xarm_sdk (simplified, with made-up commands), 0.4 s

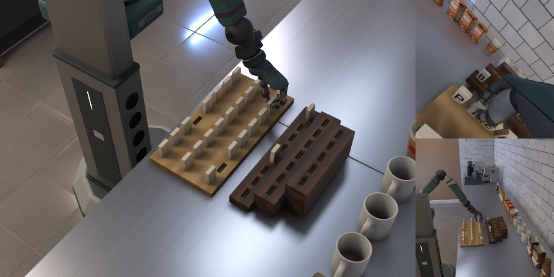R 43 -557 924, -3 0 -100, -1 -100 0, 7, tips 15 34 124, 24 56 125, 7 56 125. Base. Camera -970 -1090 2099, 52 39 -76, 58 -81 -2
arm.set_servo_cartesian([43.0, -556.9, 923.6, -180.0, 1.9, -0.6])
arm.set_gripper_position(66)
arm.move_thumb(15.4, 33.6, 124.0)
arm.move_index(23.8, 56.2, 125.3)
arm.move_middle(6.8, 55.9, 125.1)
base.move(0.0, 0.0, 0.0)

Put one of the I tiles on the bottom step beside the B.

arm.set_servo_cartesian([43.2, -562.3, 940.3, -180.0, 1.9, -0.6])
arm.set_gripper_position(0)
arm.move_thumb(17.0, 47.5, 119.8)
arm.move_index(22.4, 48.6, 122.7)
arm.move_middle(5.7, 48.1, 121.2)
base.move(0.1, 0.0, 0.0)
